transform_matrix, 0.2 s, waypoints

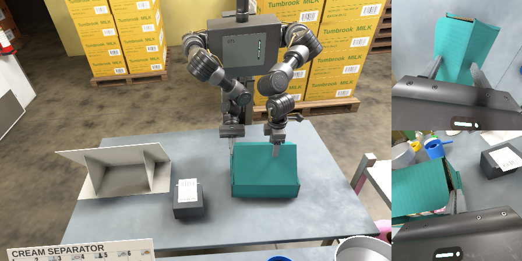R 591 -103 919, 86 -4 -52, -6 -100 -1, 2. L 628 56 972, -5 1 -100, 100 -7 -5, 69. Base. Camera 1363 -186 1685, -77 -7 -63, -1 100 -9
right matrix: 0.514 -0.055 0.856 0.591 -0.041 -0.998 -0.040 -0.103 0.857 -0.015 -0.516 0.919; gripper: 0.002
left matrix: 0.066 0.997 -0.047 0.628 0.998 -0.066 0.008 0.056 0.005 -0.048 -0.999 0.972; gripper: 0.069
base: 0.000 0.000 0.000

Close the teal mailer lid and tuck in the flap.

right matrix: 0.532 -0.061 0.844 0.592 -0.052 -0.998 -0.040 -0.103 0.845 -0.022 -0.534 0.917; gripper: 0.014
left matrix: 0.070 0.997 -0.028 0.632 0.998 -0.070 0.003 0.056 0.001 -0.029 -1.000 0.969; gripper: 0.068
